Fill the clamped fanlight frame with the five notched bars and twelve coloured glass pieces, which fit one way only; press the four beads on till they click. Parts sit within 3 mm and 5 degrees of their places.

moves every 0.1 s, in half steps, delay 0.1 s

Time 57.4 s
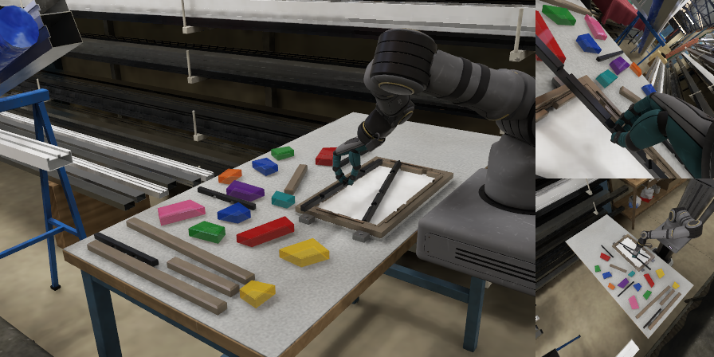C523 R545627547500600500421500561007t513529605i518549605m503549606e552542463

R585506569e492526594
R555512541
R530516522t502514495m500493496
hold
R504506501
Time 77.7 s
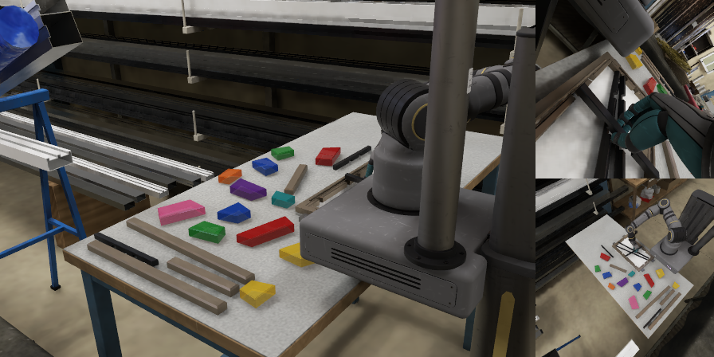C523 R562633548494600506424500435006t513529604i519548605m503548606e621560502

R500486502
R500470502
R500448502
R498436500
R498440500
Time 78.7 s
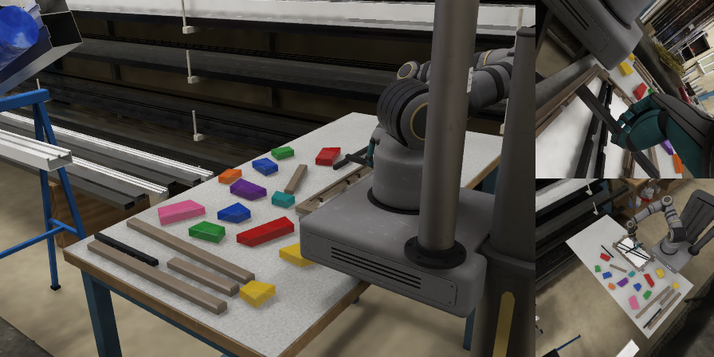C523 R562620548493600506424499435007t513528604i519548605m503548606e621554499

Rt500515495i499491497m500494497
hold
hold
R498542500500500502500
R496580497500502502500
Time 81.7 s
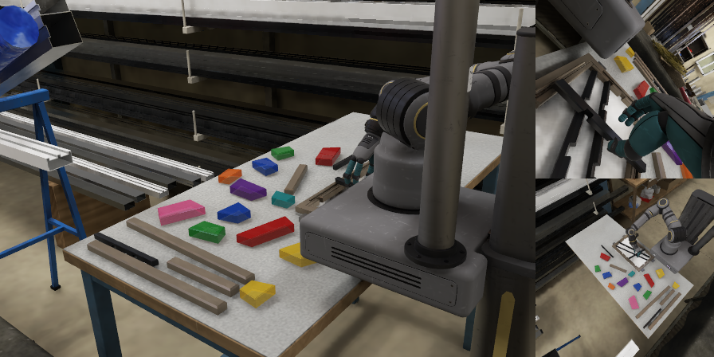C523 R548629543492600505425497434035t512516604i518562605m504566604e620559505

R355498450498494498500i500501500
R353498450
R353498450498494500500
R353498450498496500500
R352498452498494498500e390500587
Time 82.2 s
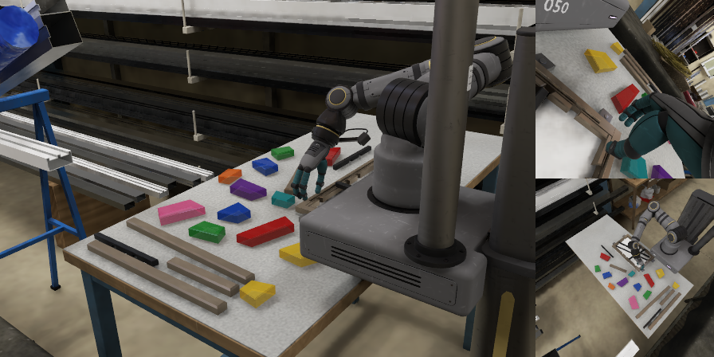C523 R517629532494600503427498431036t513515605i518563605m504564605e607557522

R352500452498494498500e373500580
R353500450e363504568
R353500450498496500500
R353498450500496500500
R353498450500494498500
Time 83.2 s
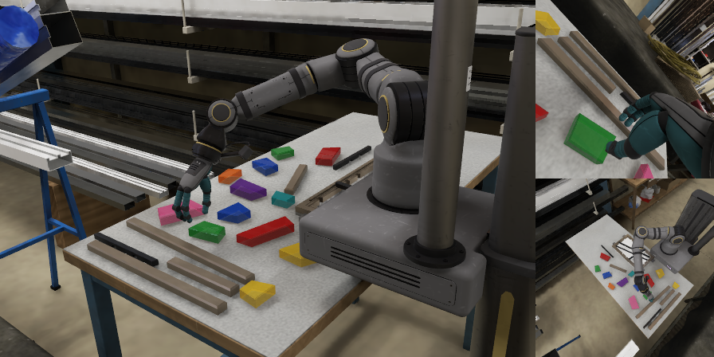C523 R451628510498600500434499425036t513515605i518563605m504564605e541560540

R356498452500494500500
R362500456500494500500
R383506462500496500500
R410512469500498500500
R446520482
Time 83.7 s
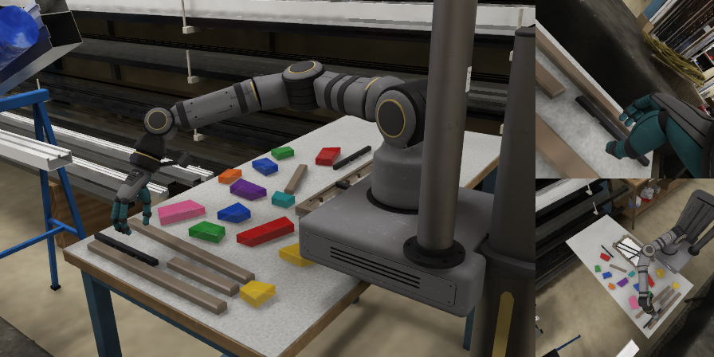C523 R425628501500600499437499423036t513515605i518563605m504564605e518566527

R473524493
hold
hold
hold
R502500502
hold
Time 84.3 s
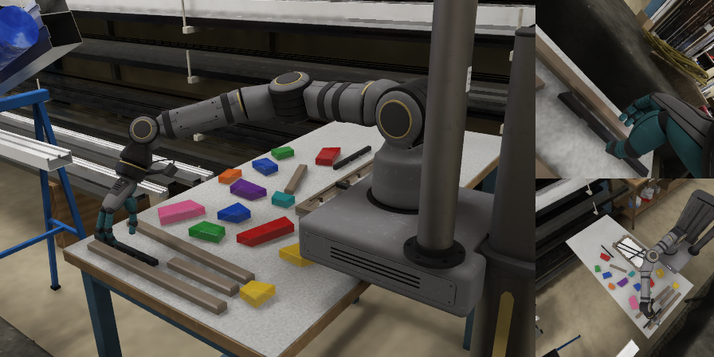C523 R420632499499600500436499423036t513515605i518563605m504564605e511570520

hold
hold
hold
R504498503
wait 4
R505506507
R508516514502498498500
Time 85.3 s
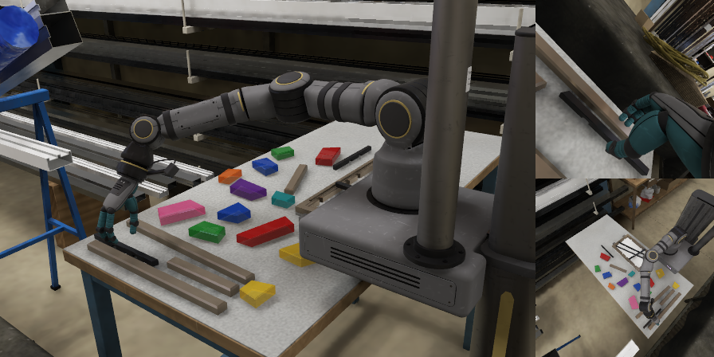C523 R420632499499600500436499423036t513515605i518563605m504564605e511570521

R508522514
R505520507
R502514502500500500500
R500508500
R494502491
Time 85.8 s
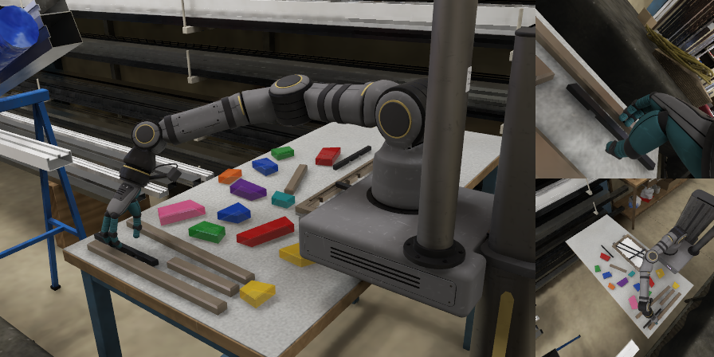C523 R421636501500600501437501422036t513515605i518563605m504564605e511572520

R485500481
R482500476
R485500481
R502500502
R517502519
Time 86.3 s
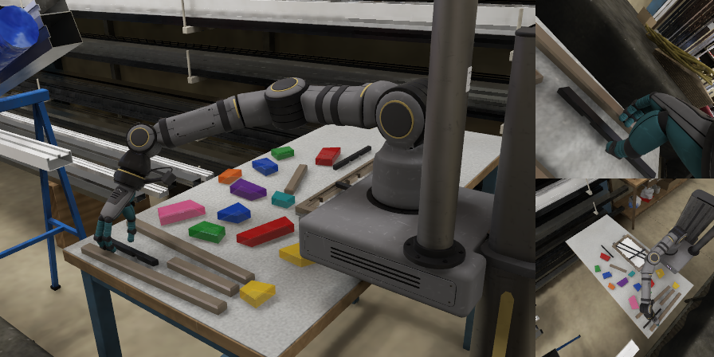C523 R418636498500600501437500422035t513515605i518563605m504563605e509572517

R521510526
R517516519
R508518510
R504512503
hold
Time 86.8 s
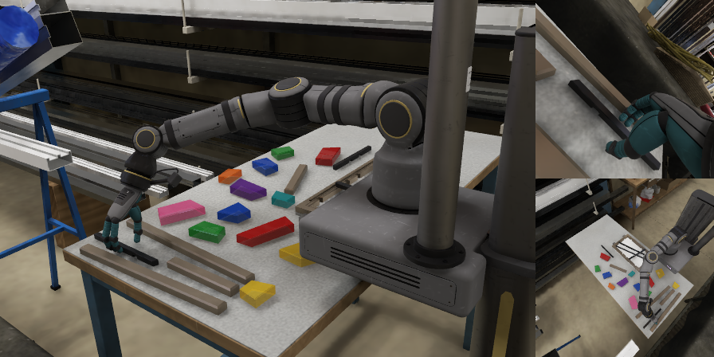C523 R421639501500600501437500422035t513515605i518563605m504564605e511573520

R500502500
hold
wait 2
R498498500t500506500i500496501m500495500
R498498498
R497500495t500506500i500495500m500495500
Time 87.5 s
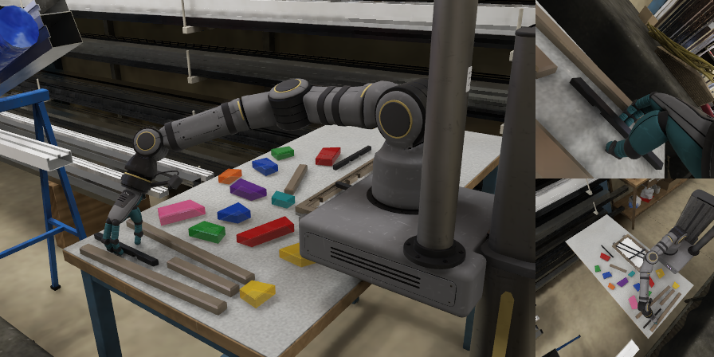C523 R421639501500600501437501422031t513517605i518561606m504561605e511573519

R497500495t500506500i500493500m500495500
R497500495t500506500i500494500m500495500
R497500495i500494500m500495500
R497500495t500507500i500493500m500495500
R497500495t500507500i500493500m500495500
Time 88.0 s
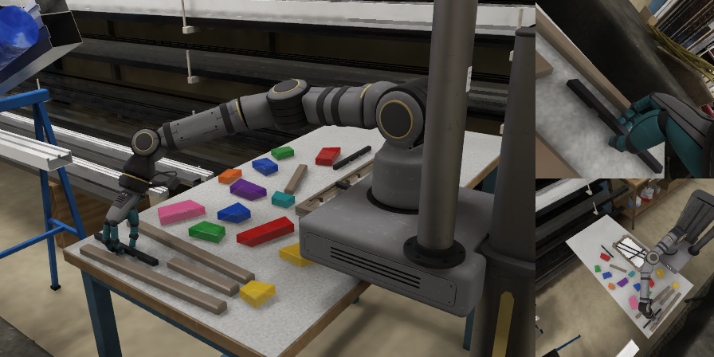C523 R420639500500600501437501422017t513524605i518554606m504554605e510573519

Rt500507499i500493499m500495500
Rm500494500
Rt500503499i500498499m500494500
R500500500t500509497i499494498m500499498
Rt501515495i499492497m500498497
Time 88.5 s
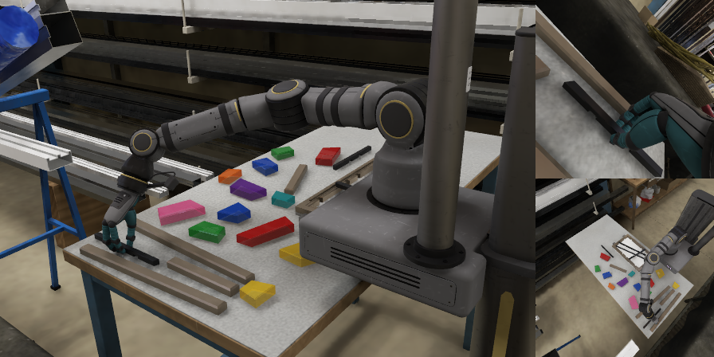C523 R420639499500600501437501422008t513527605i518548606m504548606e510573518

Rt502519493i499489496m500497497
Rt502518494
Rm500495498
hold
R500496500
R500484500e505502505
R502468502e506492509
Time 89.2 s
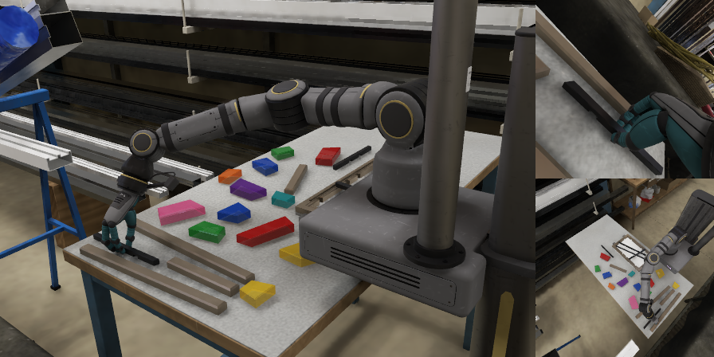C523 R420639499500600501437501422007t513529605i518548606m503549605e510573518

R505448505
R513436509
R537446519500498500500
R564462537498494500500
R599482557498492500500
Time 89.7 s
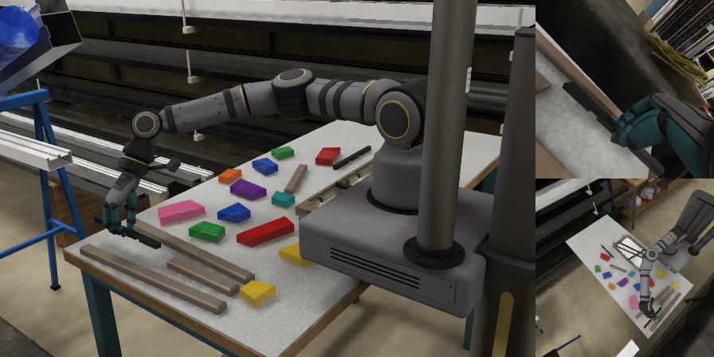C523 R423629501500600501437501422007t513529605i518548606m503549605e513569522

R623492570498490500500
R640498577500488500500e628486575
R646500581500488500500e630496563
R645500582498486500500
R645498582498488500500
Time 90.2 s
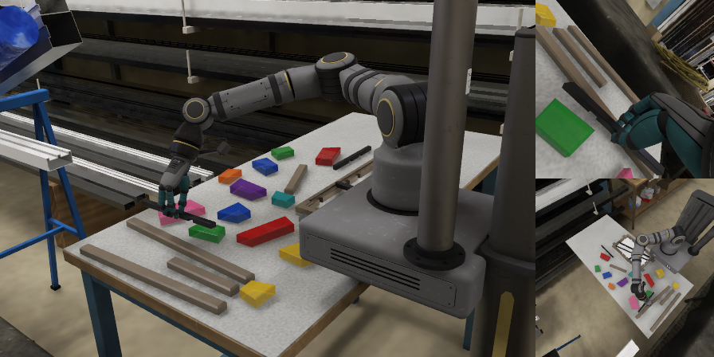C523 R450628516499600501443500418007t513529605i518548606m503549605e536564538

R646500581498486498500
R646500581498488498500
R645502582498488498500e620502500
R645500582498488500500e613506493
R645500582500486500500e607506486
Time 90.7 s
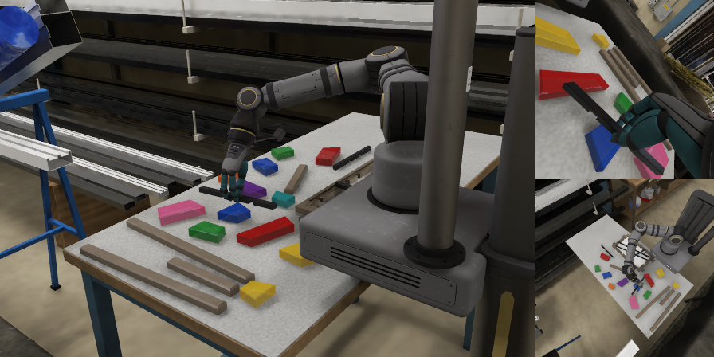C523 R481628534499600500451500413007t513529605i518548606m503549605e563563543

R644500580500486500500t501516495
R643502582500486498500
R643502582498488498500
R643502582498488498500e564498473
R640502579498488500500e556502474
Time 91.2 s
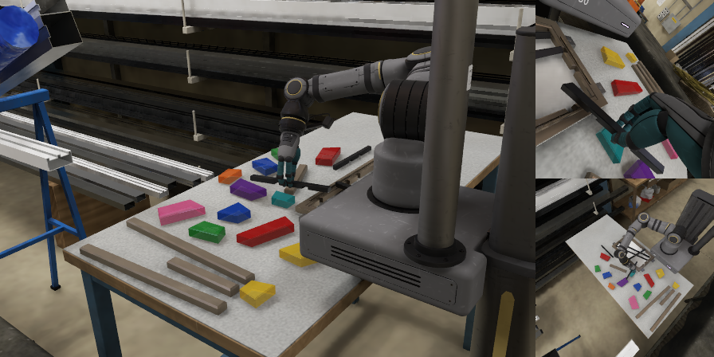C523 R515628553499600500460499408007t512529605i518548606m503549605e587563537

R622502568500490500500e543506480
R597502555500492500500
R560506536500494498500
R531508520
R511506508
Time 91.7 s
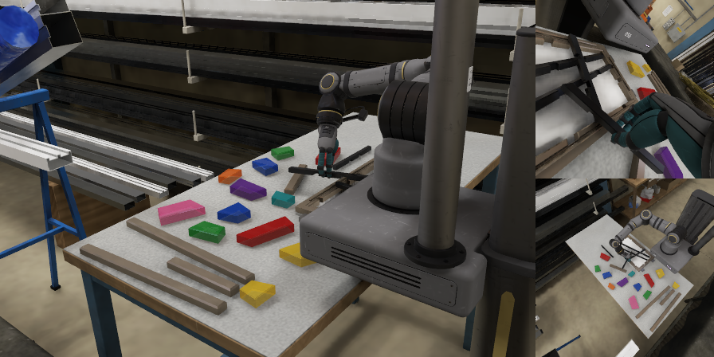C523 R534629563499600500465499406007t512529605i518548606m503549605e593564534

hold
R500500500
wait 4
R498500500
hold
hold
B497497500
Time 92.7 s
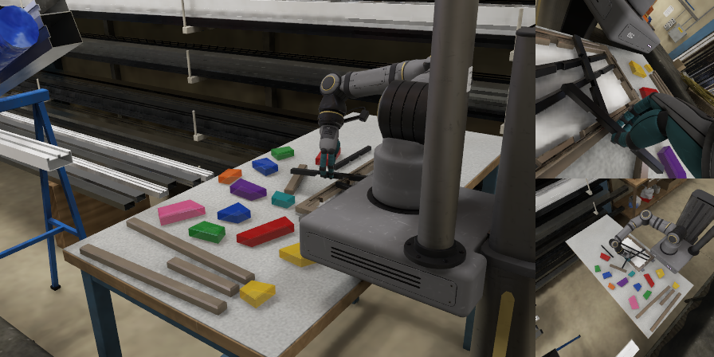C523 R534630564499600500465499406007t512529605i518548606m503549605e593564535

B490489500
B480478500
R504498501 B470467500
B463460499
B460456499
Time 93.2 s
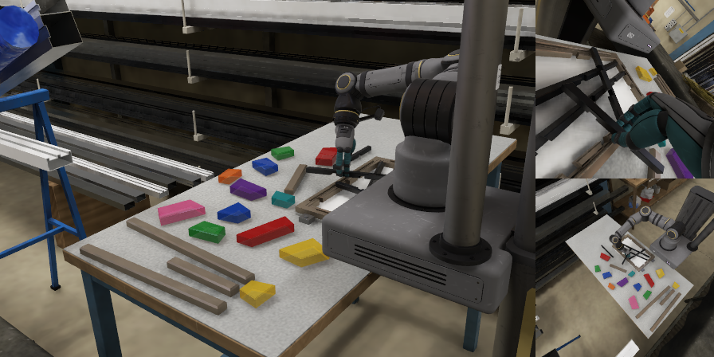C523 R547630565500600500465500406007t512529605i518548606m503549605e603564536

B460456500
B463459500
Rt503516494 B470467500
B479477500
B490489500
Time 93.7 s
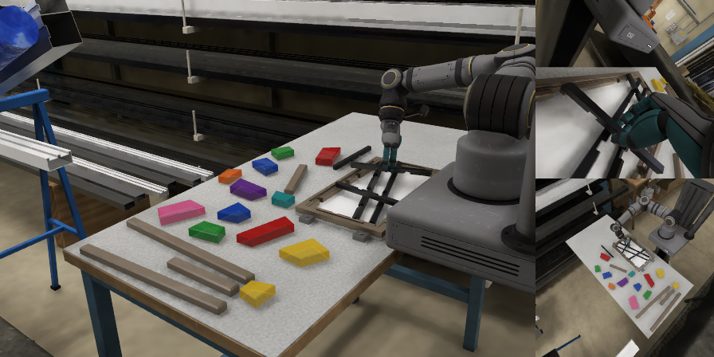C523 R575630569499600500465499406007t512529605i518548606m503549605e631564540

hold
hold
hold
hold
hold
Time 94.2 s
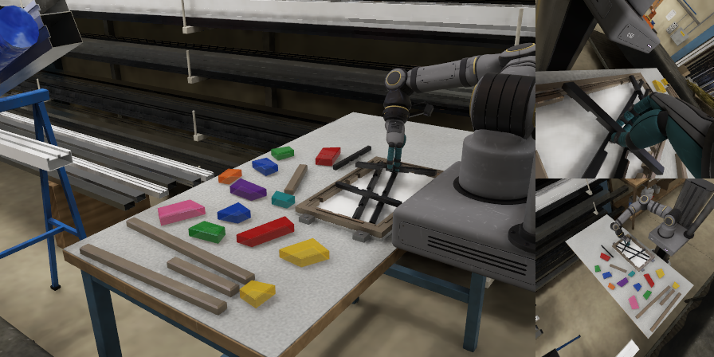C523 R576630569499600500465499406007t513529605i518548606m503549605e635564540

hold
R496502499498502498500
R494506497496502497500
R493514497496502497500
R493520497496502497500
R494522497
R496522497498502498500
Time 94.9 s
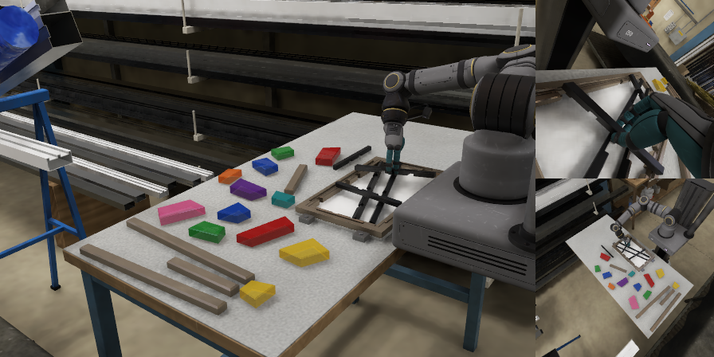C523 R575632569501600498464498407007t513529605i518548606m503549605e633565541

R498526500
R498532500
R496536499
R496538499
R497502504500500500500
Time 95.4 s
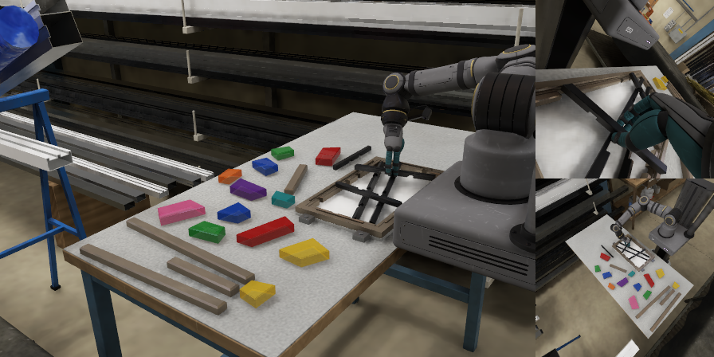C523 R575632569501600499463499407006t512529604i518548606m503549605e633565541

hold
hold
hold
Rt501516495
hold
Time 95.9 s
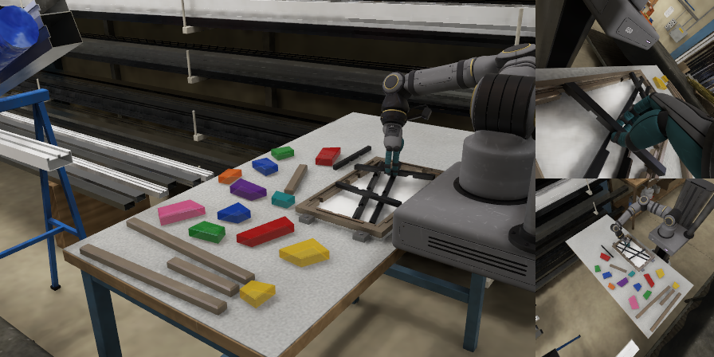C523 R575632569501600499463500407006t513529604i518549606m503549605e633564541

R498496502
R498486502
R498474502
R500462500
R500464500
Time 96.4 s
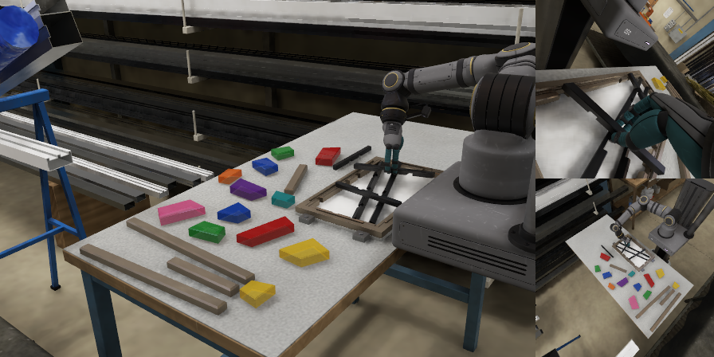C523 R575630569501600499463499407007t513529605i518548606m503549605e633563541

R500472500
hold
hold
hold
R500502500
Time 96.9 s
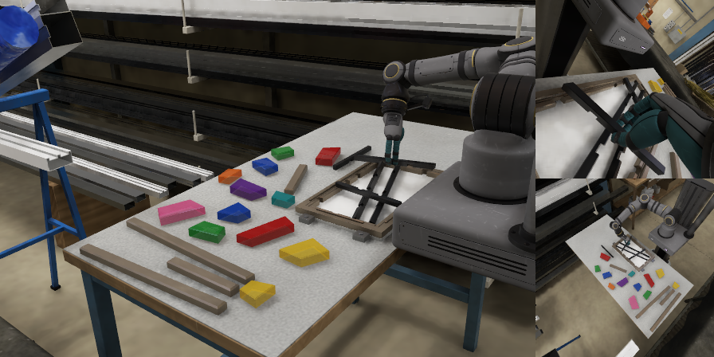C523 R575625569501600499463499407007t513529605i518548606m503549605e634561541

R500520500498500498500
R500538498496500497500
R500544498494498497500
R500538498494498497500
R502530500e491522506
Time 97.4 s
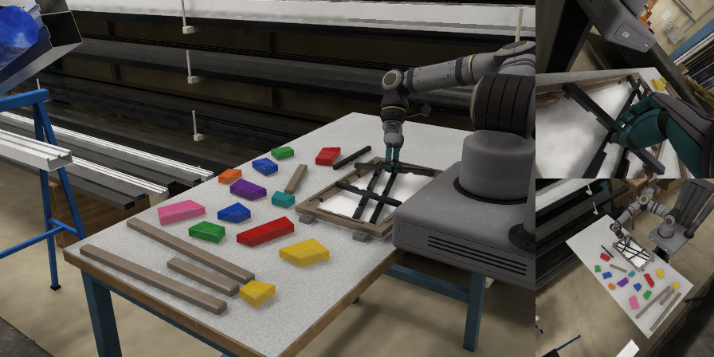C523 R575632569503600496464497407007t513529605i518548606m503549605e632564542

R500524500e498520502
R500526500498500500500
R498532502
R498534502
R498538502
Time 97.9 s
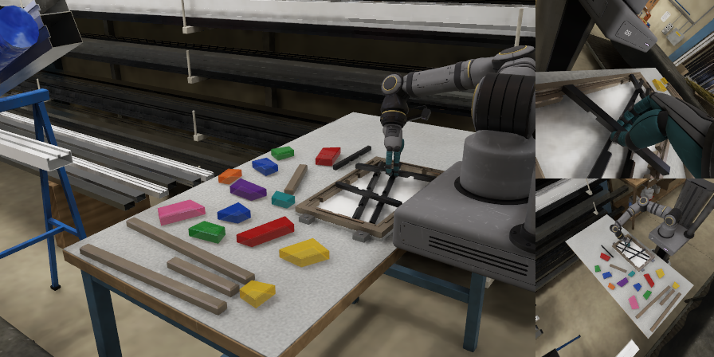C523 R576633569503600495464497407006t514530605i518549606m503549604e631566542

R497500504500500500500
R497500504
R497502504
hold
hold
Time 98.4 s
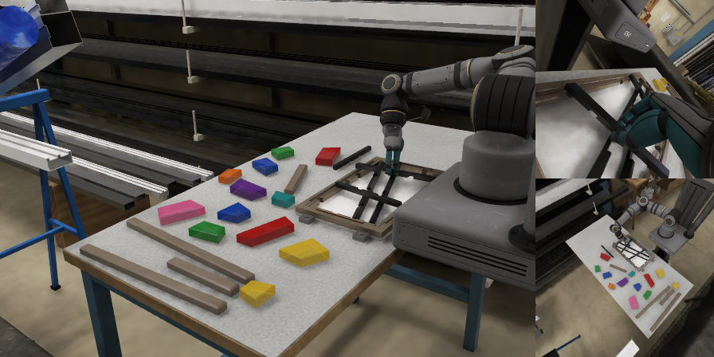C523 R576632569503600495464497407006t515530605i518549606m503549604e632565542

hold
R500500502
hold
R500498500
R500488500
R500474500
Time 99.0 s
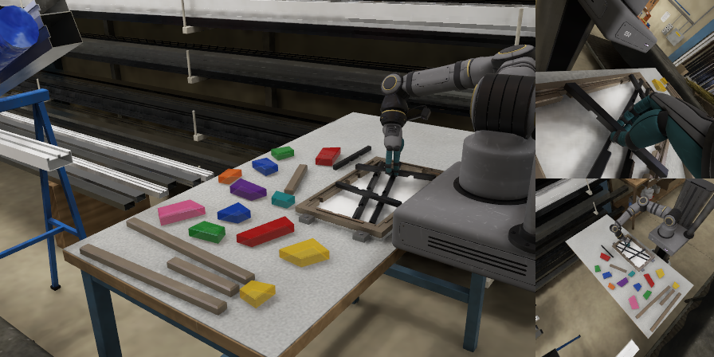C523 R576632569503600495464496407007t514529605i518549606m503549605e632565542

R498454500
R498440500
R500442500
R500456500t502516495
R500474500
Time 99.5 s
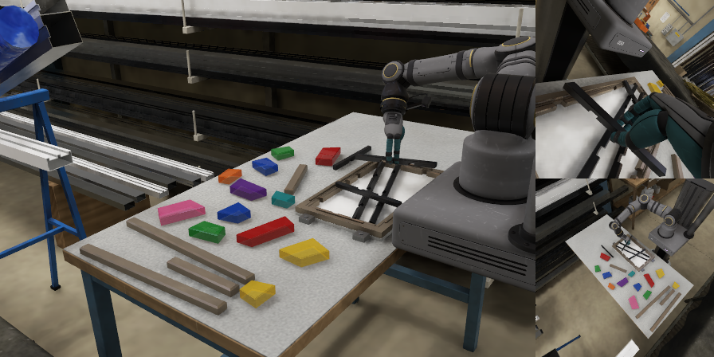C523 R576623569503600495464497407007t514529605i518549606m503549605e633560541

hold
hold
hold
R498540500498498500500e492528509
R496576499498494498500e488544510
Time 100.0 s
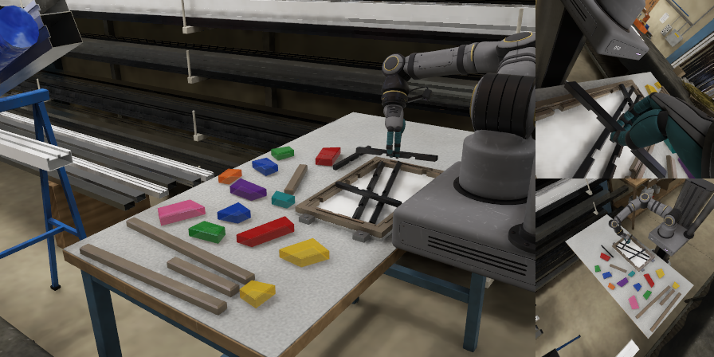C523 R576621569503600495464496407007t514529605i518549606m503549605e633559541

R496584499498492498500
R498560500498492498500
R498536502
R500524502
R498526502
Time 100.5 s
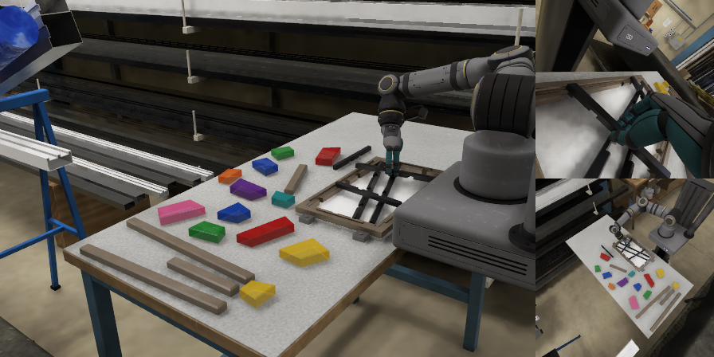C523 R575632569504600494468495405006t516530605i518549606m503548604e629566543

R500532502t498516494
R498536502
R500538502
hold
hold
R498524502
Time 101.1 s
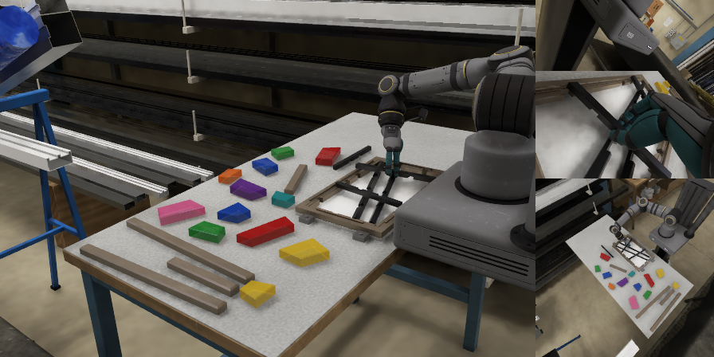C523 R576633569504600494468496405006t517530605i518549606m503549603e629566543

R498508502
R500484502
R500458502
R500436502
R500428500e507472495
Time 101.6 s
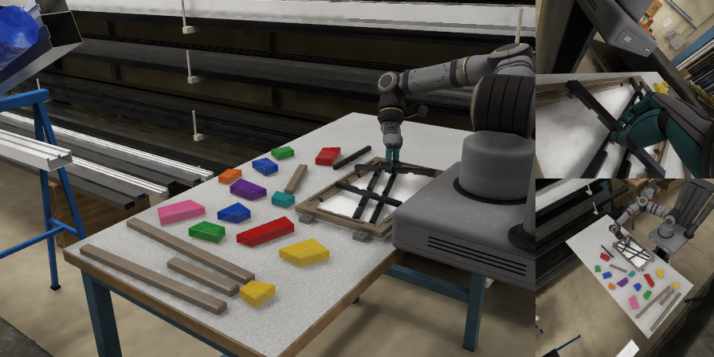C523 R575629569505600494468496405007t515529605i518549606m503549605e630564543

R498446500t501516495
R498466500
R498484500
hold
hold
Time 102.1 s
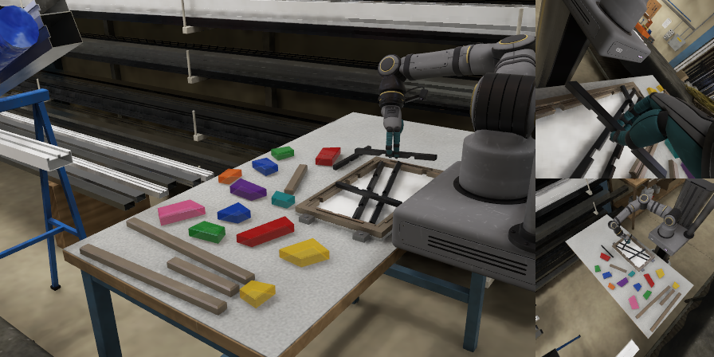C523 R575620569505600494468496405007t515529605i518549606m503549605e631560542

Rt502517494i499489496
hold
hold
R506500503500504500500
R515500509500512498500
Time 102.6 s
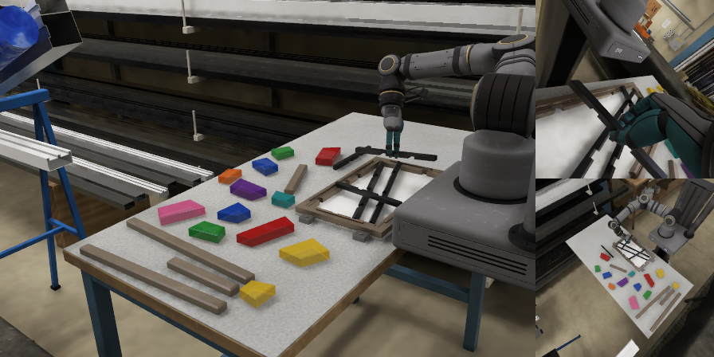C523 R575620569505600494468496406006t516529605i517549606m503548605e631560542

R537500519500532498500
R557498531500554498500
R581498544500576498500
R598498551500590498500
R607500557501598496500e574500443
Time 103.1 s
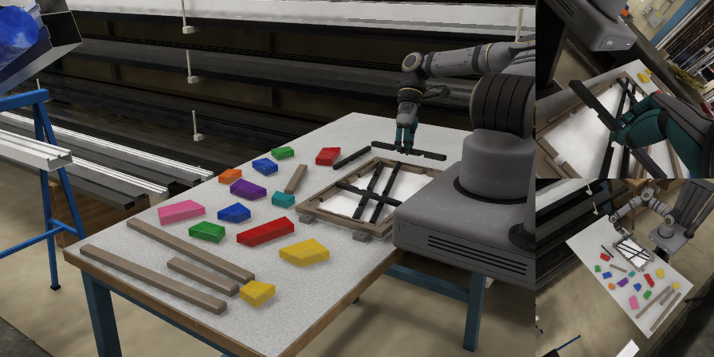C523 R586620575504600493438496422006t516529605i517549606m503548605e638559538

R611500558499600496500
R609500557498602498500
R609500557498602498500t502517494m501495497
R610508555498600498500
R610516555498600498500e540504451
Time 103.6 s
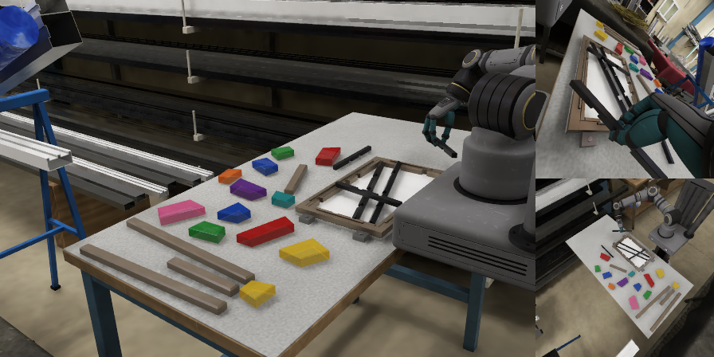C523 R612620588498600490400498494006t517529605i517549606m504547604e654558523

R610530555496600497500
R604540554498596498500
R587548545498580498500
R567550535500562498500
R541542522500540500500
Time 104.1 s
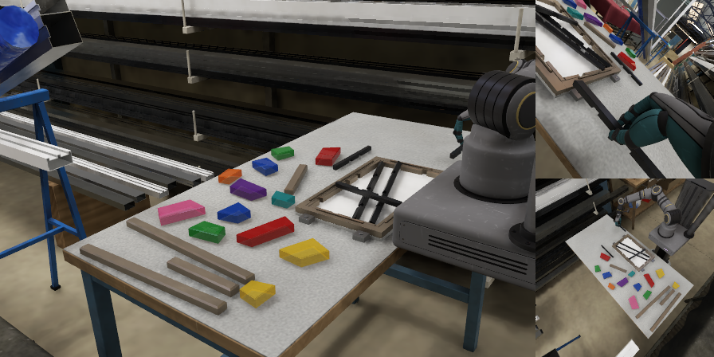C523 R633629599493599491417499556006t518529605i517549606m504547604e659560516

R520532512
R505518505500508500500
R498508502
R496502501500500498500
R496498499
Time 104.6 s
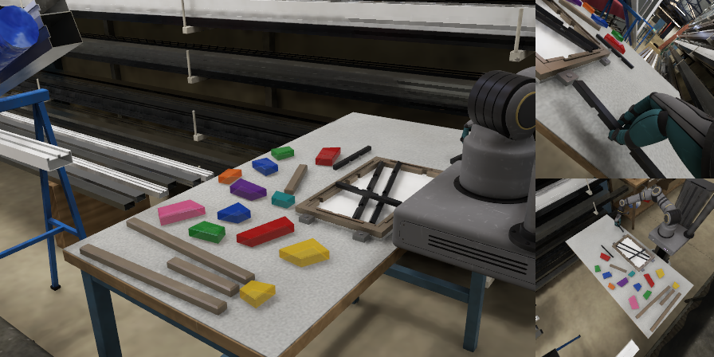C523 R636633600492599492423499564006t518529605i517549606m504547604e659562516

hold
Rt499516494
R498502502
R498512502
R498522502
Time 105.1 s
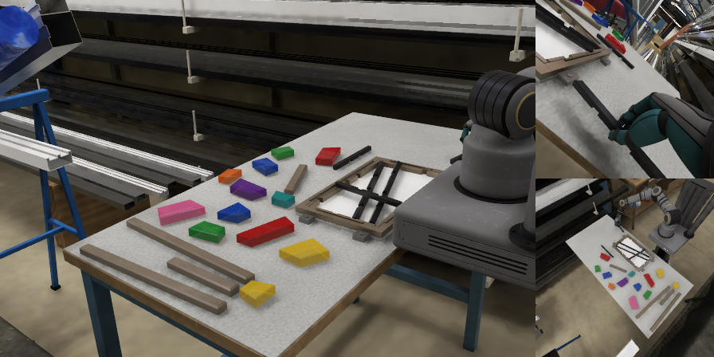C523 R636633600492599492423499563006t517530605i517549606m504547604e659561516

R498528502
R498526502
R498522500
R498516500
R498510500
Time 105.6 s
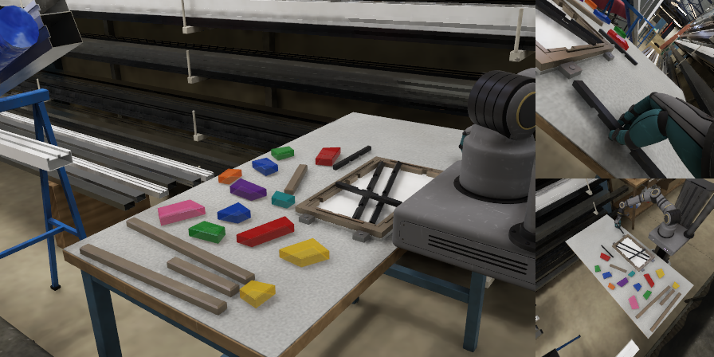C523 R636638600492599492423499563006t517530605i517549606m504547604e659564517

hold
hold
R498500500
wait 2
R498502500t500508497i500495498m500498499
R498500500t501500500i500499500m500499500
R498488500t500499500i500501500m500501500
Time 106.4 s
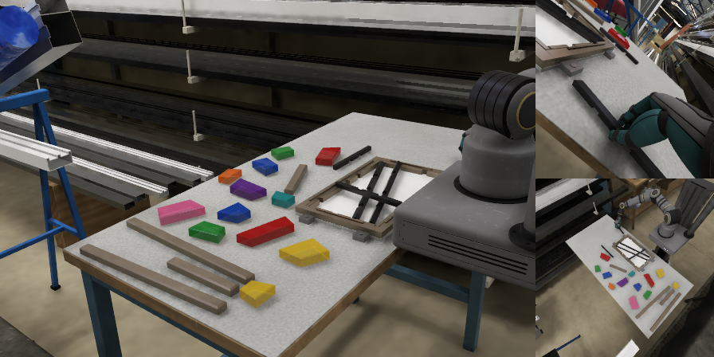C523 R636639600492599492423499563006t517529605i517550606m504548604e659565517

R498470500t500498500i500501500m500502500
R496446499t500498500i500502500m500503500
R489432496500498500500t500498500i500503500m500503500e505466485
R468434484500492500500t498493499i500508499m500509500
R443444469500484500500t497491499i500510499m500512501
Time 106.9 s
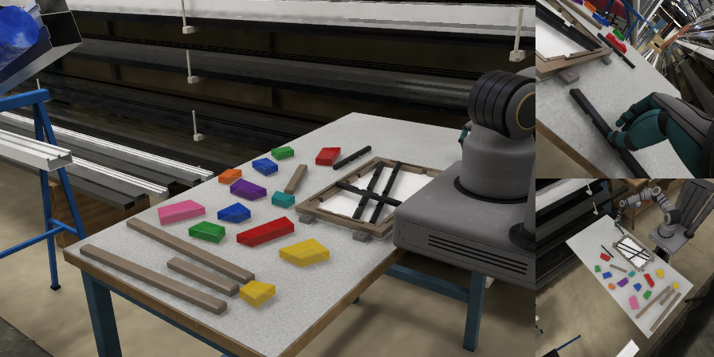C523 R635632600493599492423499563012t518526605i517552606m504551604e659561516

R410464448500474500500t496493499m500508501
R386484434500468498500t497496500i500504500
R370496422502464498500
R365498419502462498500e497476493
R363498417502460500500t499500500i500499500
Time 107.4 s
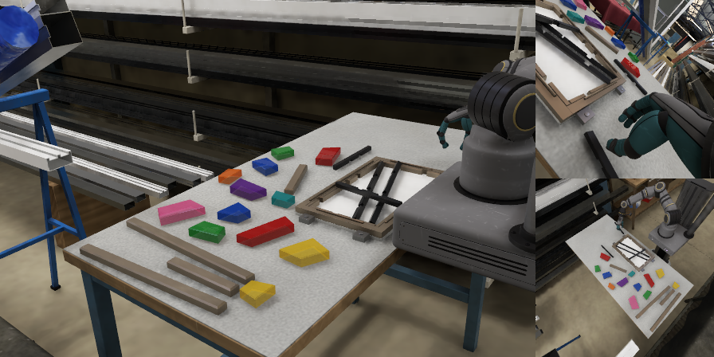C523 R614625587496600492411500546031t513517605i517562606m504561605e660551511

R361500419500460500500
R361500419500462500500
R361500419500462500500
R363500417500462500500
R365500417502460500500
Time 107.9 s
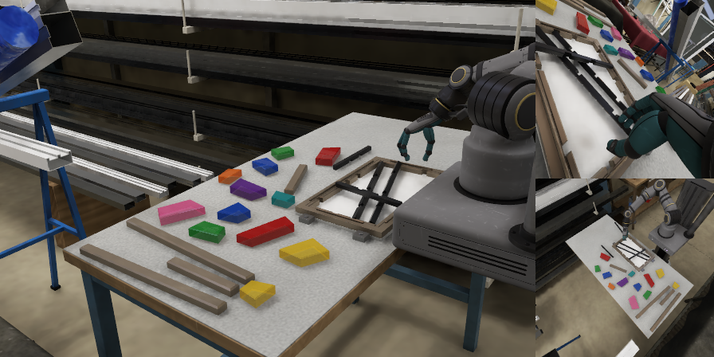C523 R587625571499600492402500521030t513517605i517561605m504561605e656547515

R365500417502462500500e450488558
R363498419502462500500e439492566
R363498419502462500500
R363500419502462500500
R365500417502462500500
